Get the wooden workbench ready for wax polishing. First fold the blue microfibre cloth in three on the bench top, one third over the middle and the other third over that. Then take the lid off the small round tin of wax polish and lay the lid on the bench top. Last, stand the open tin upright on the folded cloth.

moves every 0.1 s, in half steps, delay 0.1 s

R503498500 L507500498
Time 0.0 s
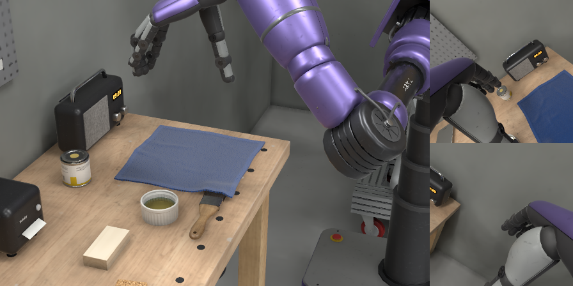C528 R509656768500600500407500536168t526481716i537682718m507683719r478684713l451681680e589597867 L484653627500600500594500467168t526519716i537317718m507317719r478316713l451319680e574652535

hold
Li502500500m501500500r500518502l500504502
Li503500500m502500500r501572489l503539511
Li504500500m503500500r503601448l510593492
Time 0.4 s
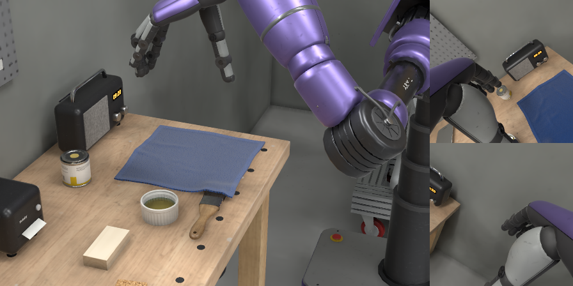C528 R509656768500600500407500536168t526482716i537682718m507683719r478684713l451681680e589597867 L484653628500600500594500466168t526519716i538318718m508317719r478332714l451324683e574651535

Lm503500500r504581408l512602442
Lr504534429l508560422
Ll502513443
Ll501499481
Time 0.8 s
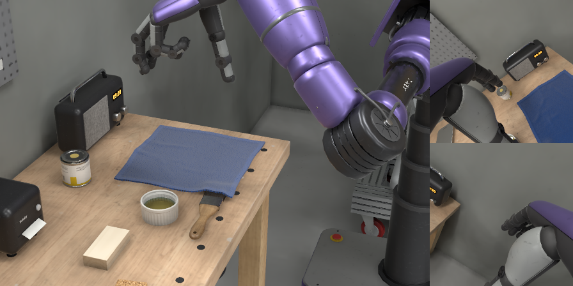C528 R509656768500600500407500536168t526482716i537682718m507683719r478684713l451681680e589597867 L484653628500600500594500466168t526519716i541318718m511317719r482431624l463435619e573652535

Lr500500496l501500496
Ll501500497
Ri502500500m501500500r500482502l500496502 Lr500500496
Ri503500500m502500500r501428488l503461511 Lr500500497
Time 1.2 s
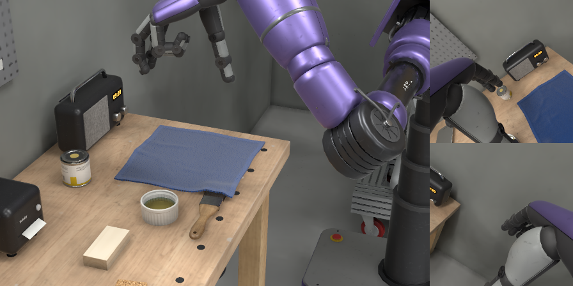C528 R509656768500600500407500536168t526482716i537682718m507683719r478683713l451680680e589597867 L484653628500600500594500466168t526519716i541318718m511317719r483431620l463434607e573652535

Ri504500500m503500500r503399448l510407492 Lr500499497l500499498
Rm503500500r504420408l513398442
Rr504466429l508441421 Ll500499499
Rr501495469l501487443 Lr500499499l500499499
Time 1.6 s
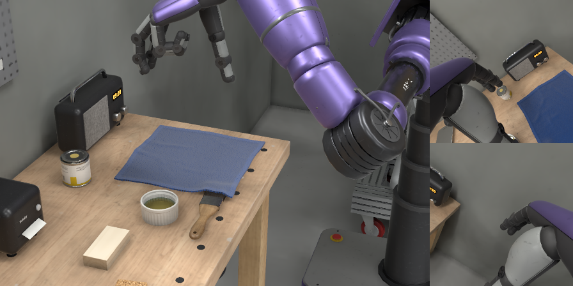C528 R509656768500600500407500536168t526481716i541682718m511683719r482570636l463568644e589597867 L484653628500600500594500466168t526519716i541318718m511317719r483430616l463432605e573652535

Rl500501481
Rt500501500i500498501m500499500r500501493l501502492 Lt500499500i500502501m500501500
R508502491500498500500t500509502i500488501m500491500 L504502499t500491502i500512501m500509500
R515504481500494500500t500514502i500486501m500488500 L501506499500498500500t500486502i500514501m500512500
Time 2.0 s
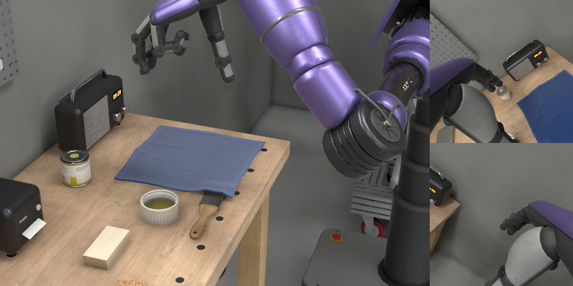C528 R509656768500600500407500535168t526482716i541680719m511682719r482570619l463568606e589597867 L484653628500600500594500466168t526518716i541320719m511318719r483430616l462432604e573652535

R528510460500486500500t500513501i500489500m500488500 L497514500500496500500t500487501i500511499m500512500
R543518438500478500500i500490499m500488500 L493520502500492503500i500510499m500512500e520444488
R554524424500472500500i500489500m500488500 L490526502500490503500i500512500m500512500
R558526417500470500500i500489500m500488500e481528485 L489528500501490501500i500513500m500512500
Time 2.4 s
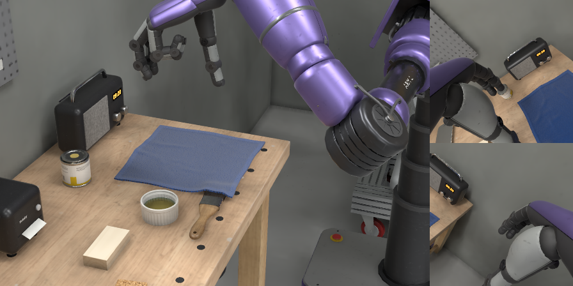C528 R516660758500600500403500523138t526499720i541661719m511665719r483570616l463568605e588598865 L481657629500600500596500471138t527502720i541339719m511335719r483430616l462432604e574650535

R558524417500470500500t500504498i500488500m500488500e481526482 L487530502501488501500t500496498i500513500m500512500
R558526414499470499500t500510500i500489500m500488500e480530481 L487530502499488501500t500490500i500512500m500512500
R559526416497470497500t500512500i500489500m500488500e480532481 L489528500500488503500t500488500i500513500m500512500
R561524417496470499500t500512500i500488500m500488500 L490524499501488504500t500488500i500512500m500512500e518422495
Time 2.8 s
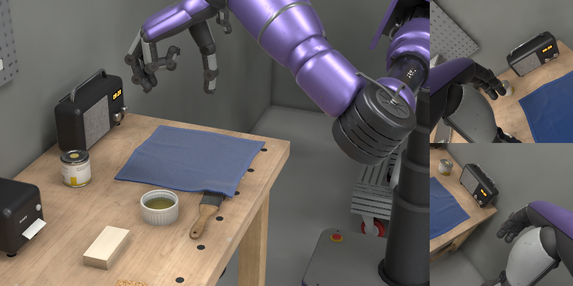C528 R528666739499600502400499500116t526505718i541646720m511648719r483570616l463568604e584600859 L477664630502600499598498480115t527495718i541356719m511352719r483430616l462432604e577643533

R557524416496470499500t500511500i500488500m500488500 L487528499503488503500t500489500i500512500m500512500e517418497
R557526416499468499500t500511500i500488500m500488500 L484530499503488503500t500489500i500512500m500512500e520398500
R558526417497468500500t500511500i500488500m500488500 L486526500501488504500t500489500i500511500m500512500e514396505
R558526417496470499500t500511500i500488500m500488500 L489524500501488504500t500489500i500511500m500512500e509396511
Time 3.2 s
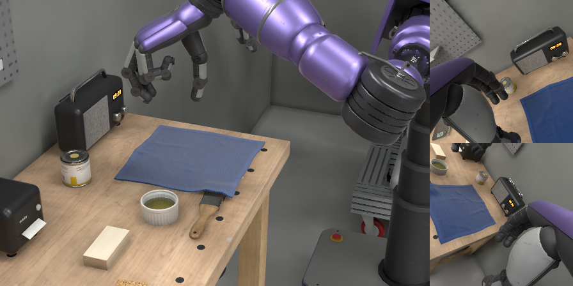C528 R540672721499600502403500476085t526520718i541630720m511632719r483570616l463568604e580603850 L473670631502600499599497489084t527480718i541373719m511368719r483430616l462432604e580631532

R558526414496470499500t500511500i500488500m500488500e483532475 L486524503503488506500t500489500i500511500m500512500e500404517
R558526414496470499500t500511500i500487500m500488500e497490475 L483526503503488506500t500489500i500511500m500512500e493414521
R557524418496470499500t500511500i500494500m500488500e512448476 L485528504503488506500t500488500i500504500m500512500
R554520424494472500500t500512500i500494500m500495500e519436474 L485526504503488506500t500488500i500505500m500505500
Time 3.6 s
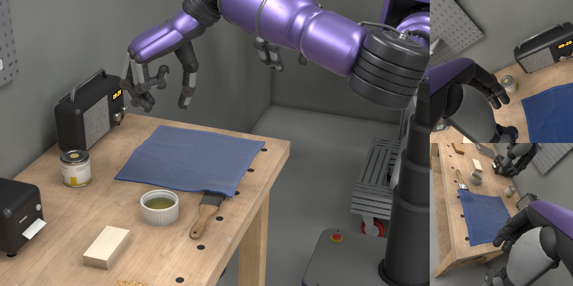C528 R553679702500600503411501454054t526534718i541614720m511616719r483570616l463568604e577602838 L468677632502600499600498498054t527466718i541387719m511384719r483430616l462432604e581616534

R543514438494478500500t500512500m500496500e508472486 L485524504503488506500t500488500m500504500
R528510460494486500500t500512500e494514500 L483526506503488503500t500488500
R514504480493494499500t500504499i500497499m500496499r500500499l500500499e490528519 L483528506503488503500t500495499i500503499m500504499r500500499
Rt501516496i499492498m500491497r500501495l500500496 L485526504501488504500t501483496i499509498m500509497r500499496l501499497
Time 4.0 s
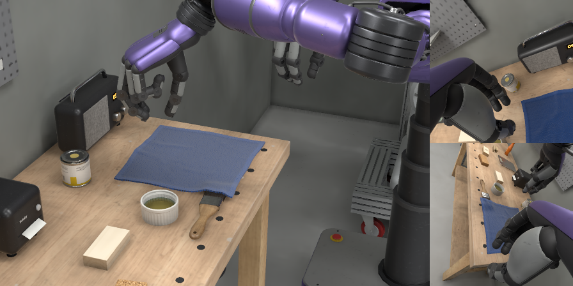C528 R561683690499600503419501441034t527549718i541610720m511610719r483570616l463568604e579591828 L464683634502600500600498508034t527450718i541390719m511390719r483430616l462432604e578606538

Rt500502500i500499500m500499500r500500499l501500500 L485522504501490504500t500496499i500501500m500501499r500500499l501500500
Rt500511498i500497499m500497499r500500498l501500499 L485524504501490504500t501487497i500504499m500504498r500500498l501500498
Rt499497502i501505501m500505502r500500502l500500502 L483528503501488504500t499505502i501494501m500494502r500500502l500501502
L483528503503488503500
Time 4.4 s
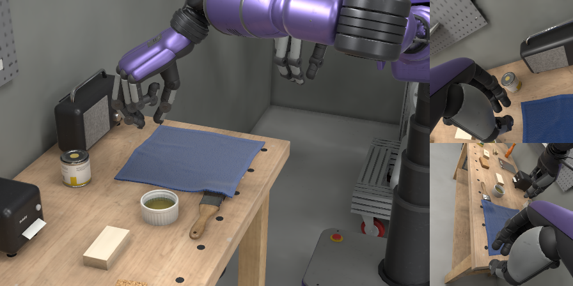C528 R561683690500600500419500441020t527559716i541605718m511605718r483570614l463569602e579592829 L459689635501600500599499516017t528439715i541395718m511395717r483430613l463431602e573599543

L485524504501488501500
L485524504500488503500
Rt500499500 L485524504500488503500
L485526504501488504500
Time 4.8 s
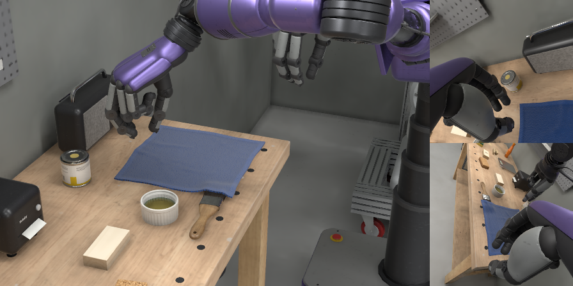C528 R561683690500600500419500441029t526555718i542609719m511609720r483571615l462568604e579592830 L455696637501600500597499526030t526446717i542390719m511390719r483429615l462432604e567593550

L483526503501490504500
L483526503501490501500
L483524506501488501500
L485526504500488503500
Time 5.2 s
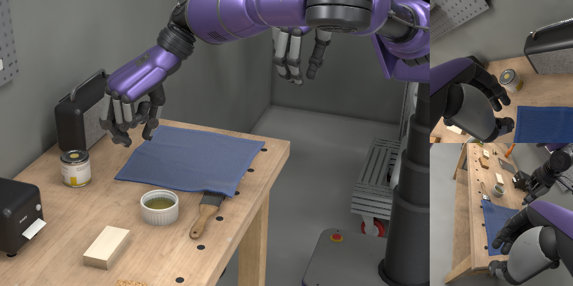C528 R561683690500600500419500441029t526554718i542609719m511609720r483571615l462568604e579592830 L450702638501600500594499534030t526446717i542390719m511390719r483429615l462432604e561590556

L484526502500490503500
L486524503501490501500
L489518503501490501500
L493510502500494503500
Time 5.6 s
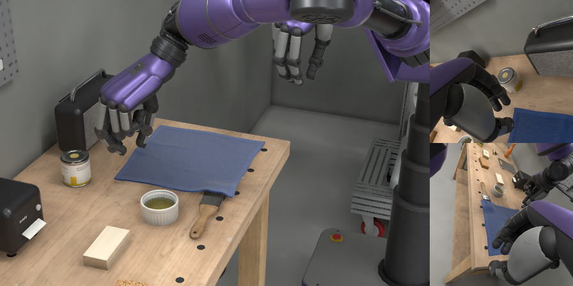C528 R561683690500600500419500441029t526554718i542609719m511609720r483571615l462568604e579592830 L446709639501600500591499542030t526446717i542390719m511390719r483429615l462432604e554588563

R504498499 L497502500500498503500
L501498499
hold
hold
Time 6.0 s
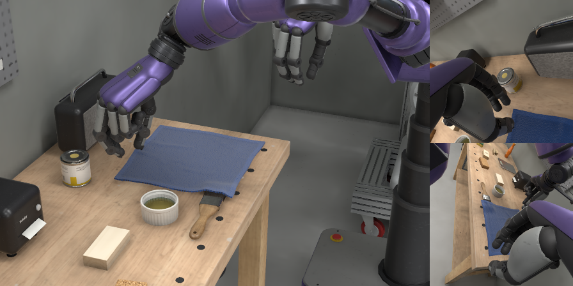C528 R561682690500600500419500441029t526554718i542609719m511609720r483571615l462568604e579592830 L445710640500600500590500544030t526446717i542390719m511390719r483429615l462432604e552587565

hold
hold
R504498499 L504496496
L507494496
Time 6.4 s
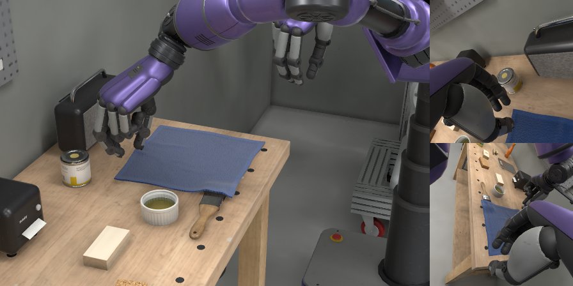C528 R561683690500600500419500441029t526554718i542609719m511609720r483571615l462568604e579592830 L445710640500600500590500544030t526446717i542390719m511390719r483429615l462432604e552587565

R504498499
hold
L503498497
hold
L503500497
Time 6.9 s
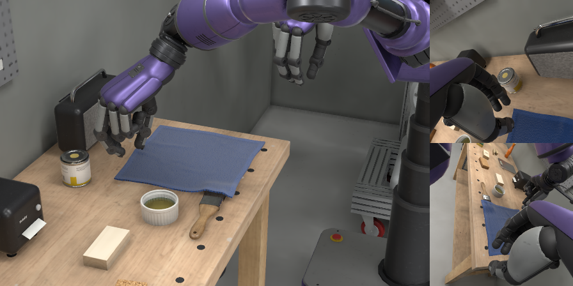C528 R561682690500600500419500441029t526554718i542609719m511609720r483571615l462568604e579592830 L446710639500600500590500544030t526446717i542390719m511390719r483429615l462432604e553587564

L501508499500498500500
L499524499500496500500
L497544497500496500500
L497554497500494500500
